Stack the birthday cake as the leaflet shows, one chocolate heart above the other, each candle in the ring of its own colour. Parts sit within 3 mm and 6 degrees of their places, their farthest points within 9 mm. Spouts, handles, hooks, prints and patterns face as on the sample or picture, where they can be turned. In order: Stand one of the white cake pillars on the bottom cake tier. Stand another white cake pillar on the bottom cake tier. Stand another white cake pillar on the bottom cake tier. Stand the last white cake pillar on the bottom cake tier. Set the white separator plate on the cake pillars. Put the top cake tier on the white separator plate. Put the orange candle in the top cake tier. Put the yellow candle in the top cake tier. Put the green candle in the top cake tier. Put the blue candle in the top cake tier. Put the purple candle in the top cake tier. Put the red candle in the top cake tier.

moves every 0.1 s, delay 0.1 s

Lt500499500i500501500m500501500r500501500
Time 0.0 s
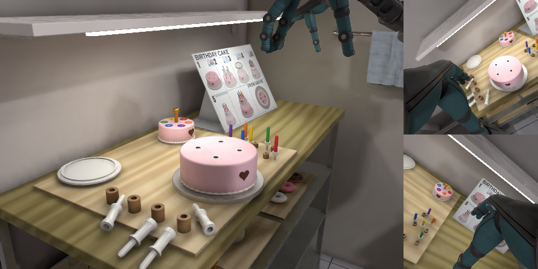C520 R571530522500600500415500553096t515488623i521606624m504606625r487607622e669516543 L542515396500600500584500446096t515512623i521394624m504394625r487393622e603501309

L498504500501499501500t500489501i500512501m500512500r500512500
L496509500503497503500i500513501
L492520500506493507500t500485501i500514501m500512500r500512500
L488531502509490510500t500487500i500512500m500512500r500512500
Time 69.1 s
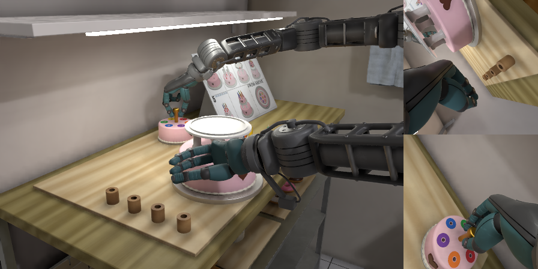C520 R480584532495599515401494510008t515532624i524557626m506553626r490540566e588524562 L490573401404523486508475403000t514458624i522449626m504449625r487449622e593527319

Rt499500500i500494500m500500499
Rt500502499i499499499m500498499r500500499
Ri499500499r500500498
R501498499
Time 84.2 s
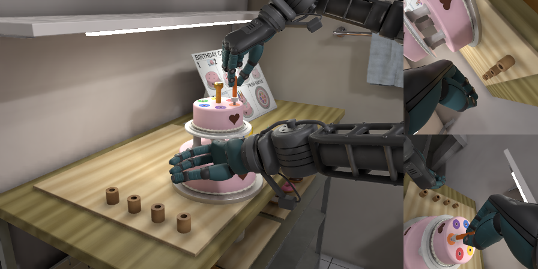C520 R519542451481594528411496454000t515535625i516555626m506545563r490544555e575494537 L490573400404523486508475403000t514458624i521448626m504449625r487449622e593527319

R500506500
hold
hold
Rt501507498i501493498
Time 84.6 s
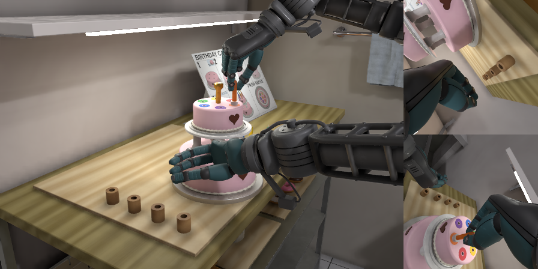C520 R519543451481594528411495454000t515535625i516555626m506545563r490544555e575495537 L490573401404523486508475403000t514458624i521448626m504449625r487449622e593527319

R500501500t499500500i500499500
R500500500t500498500i500502500
R500499500t500496500i499504500 Lt501497499
R501494499t501490500i499514500m500500502r500499502
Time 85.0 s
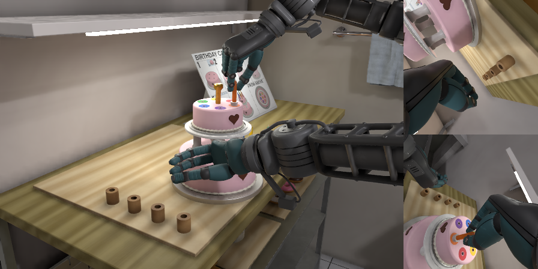C520 R519543451481594528411496454003t514533625i516557626m506545563r490544555e575495537 L490573401404523486508475403000t514458624i521448626m504449625r487449622e593527319

R502489499t501484499i499519498m500498506r500497506
R503483501500502500500t501489499i500514498m500499504r500497506
R505480505500504500500t500495499i500506499m500499507r500498507
R508485517500509500500m500500506r500499505
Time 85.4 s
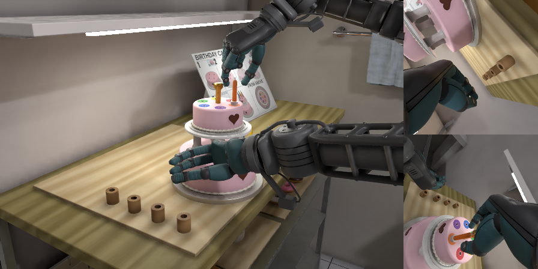C520 R520538451482594528410496456023t515520624i515573625m506544567r490541561e576492537 L490573400404523486508475403000t514458624i521448626m504449625r487449622e593527319

R510496529500514500500t500501500i500499500
R511513538500517499500i500499500m500500503r500500502 Lt501496499
R511527542500519499500
R511537542500519499500m500500501
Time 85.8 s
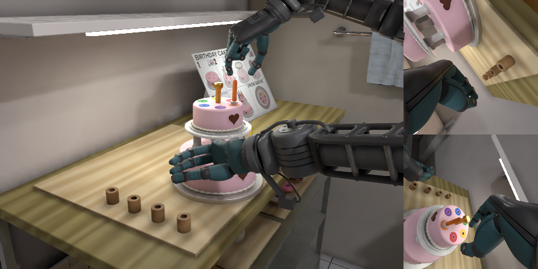C520 R524539464488594531403496475022t515521624i515573625m506544573r490540565e579492545 L490573401404523486508475403000t514458624i521448626m504449625r487449622e593527319

R512541541501518499500
R512542541501518498500
R511542541500518499500
R511542541500519499500
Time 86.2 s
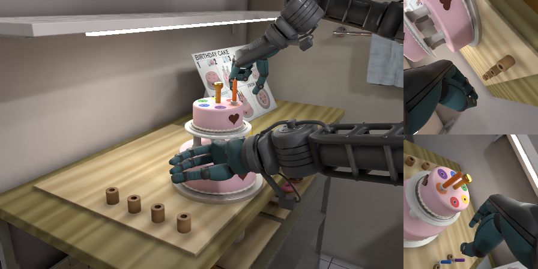C520 R529556481498594533400498501022t515521624i515573625m506544574r490540566e583500553 L490573400404523486508475403000t514458624i521448626m504449625r487449622e593527319

R512542540500518499500
R511540538500517499500
R510537535501516499500
R508528527501512499500
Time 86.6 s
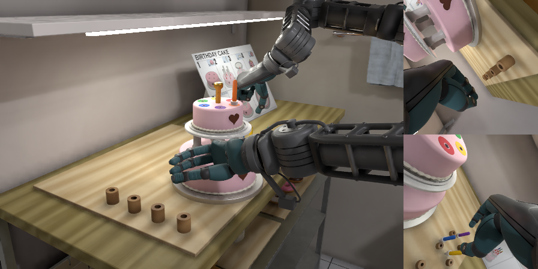C520 R535573498508594532404499526022t515521624i515573625m506544574r490540566e587507560 L490573401404523486508475403000t514458624i521448626m504449625r487449622e593527319

R505518518500508499500
R502509508500504500500
hold
R500500500
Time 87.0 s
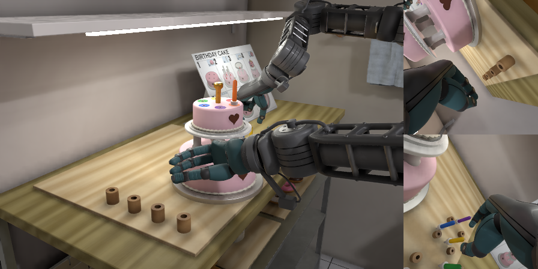C520 R537580504512594532407500536022t515521624i515573625m506544574r490540566e588510562 L490573401404523486508475403000t514458624i521448626m504449625r487449622e593527319

hold
R500501501t500504500i500496500
R500508503500500499500
R500515506t500504500i500496500
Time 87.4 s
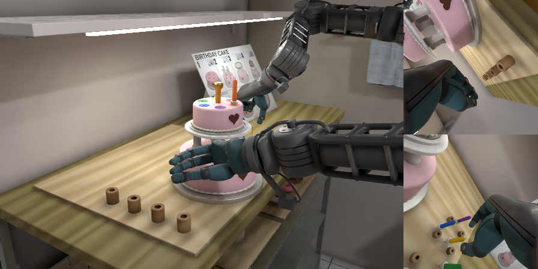C520 R537581505512594532407500536018t515524624i515570625m506544574r490540566e588510562 L490573401404523486508475403000t514458624i521448626m504449625r487449622e593527319

R501518507499500499500t500503500i500496500
R502518506t500503500i500496500
R502515504t500503500i500496500 Lt501497499
R501511502t500503500i500496500
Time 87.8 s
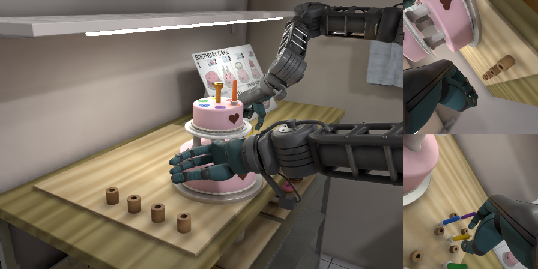C520 R537588507513594531407501536013t515527624i515567625m506544574r490540566e589513563 L490573401404523486508475403000t514458624i521448626m504449625r487449622e593527320

R500506501t500504500i500496500
Ri500496500
Rt499499500i500495500
Ri500495500
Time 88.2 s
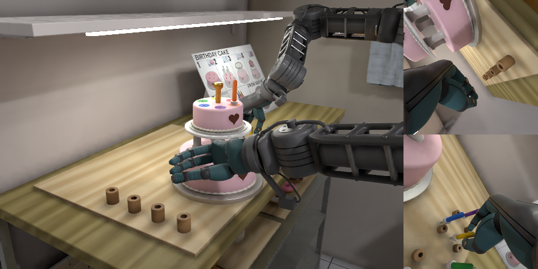C520 R537590507513594531407501536007t516530624i516562625m506544574r490540566e589514563 L490573401404523486508475403000t514458624i521448626m504449625r487449622e593527319

Ri500495500
Ri501495500
Rt500499500i500495500
Ri500495500
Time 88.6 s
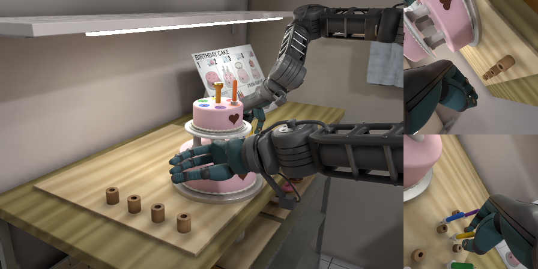C520 R537590507513594531407501536006t515528624i516556626m506544574r490540566e589514563 L490573401404523486508475403000t514458624i521448626m504449625r487449622e593527319

Rt500501500i500496500
Rt501507499i501495498m500500499r500500499
Rt500506500i500497499m500500501r501500500
Rt500501500i500499500
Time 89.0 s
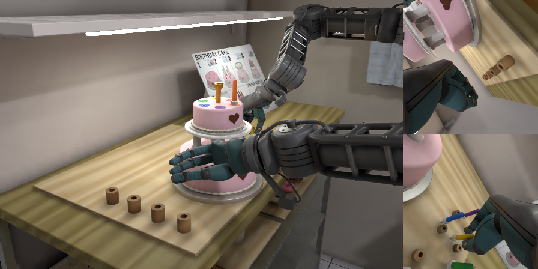C520 R537590507513594531407501536003t515530624i517551625m506544574r490540565e589514563 L490573401404523486508475403000t514458624i521448626m504449625r487449622e593527319

Rt500503499i501494498m499500500
Rt501507498i502489496m500500497r500500498
Rt501511497i502487495r499500497
Ri502490496m500500497
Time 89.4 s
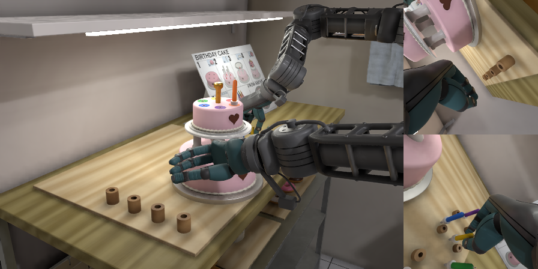C520 R537590507513594531407501536001t514530624i517550625m506544572r490540564e589514563 L490573401404523486508475403000t514458624i521448626m504449625r487449622e593527319

Rt501510497i501492497m500500497r500500497
Rt502506499i501496499m500500497r500500497
R500499500t502505499i500497499m500500497
R500495500t502504499i501495498m500500497r500501498
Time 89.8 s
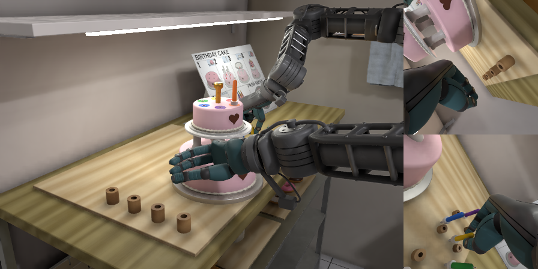C520 R537590507513594531407501536001t514531624i517551625m506544569r490540561e589514563 L490573401404523486508475403000t514458624i521448626m504449625r487449622e593527319

R499489499500499500500
R498479497500498500500t501506499i500497499
R496469493500497500500e500483499
R492460489500495500500
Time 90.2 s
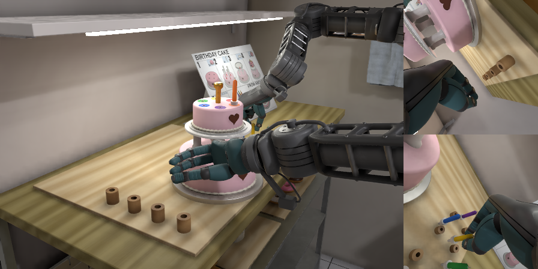C520 R537583507512594531406501534002t515528624i517548625m506544567r490541559e590510564 L490573401404523486508475403000t514458624i521448626m504449625r487449622e593527319

R488455484500493500500
R485453479500490500500
R482454473501488500500
R480457469500486500500
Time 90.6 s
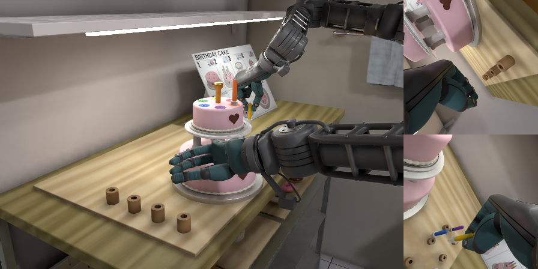C520 R531565499509594533403501523002t515529624i517549625m506544567r490541559e587502560 L490573401404523486508475403000t514458624i521448626m504449625r487449622e593527320

R478460467500485500500
R477461466500484500500
R476462465500484501500
R475464464500484501500
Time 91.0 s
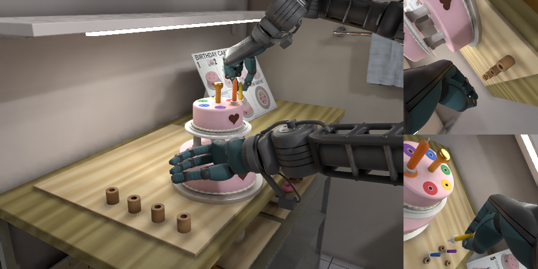C520 R521546484500594534400501499002t515529624i517549625m506544567r490541559e582495552 L490573401404523486508475403000t514458624i521448626m504449625r487449622e593527320

R476468465500483501500
R477476466500484500500
R480486471500486500500t502508498i501497499
R484494477499489500500t502507498i500498499
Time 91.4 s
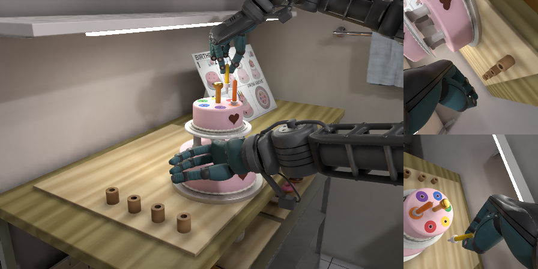C520 R512536471493594534402501479002t515529624i517549625m506544567r490541559e578491542 L490573401404523486508475403000t514458624i521448626m504449625r487449622e593527320

R490499486499493501500
R496501494
hold
R500500500
